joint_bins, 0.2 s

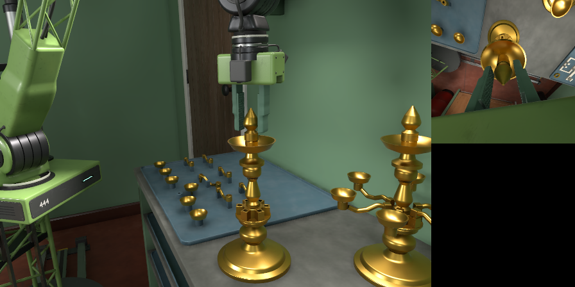R joints 14 30 93 0 57 -86, 830 -199 1033, -1 0 -100, 95 -32 -1, 38. Torso joints 538. Base. Camera 937 -797 1170, -27 93 -25, 96 27 -5

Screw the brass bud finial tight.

128 128 128 127 128 64 92 128 128 128 128
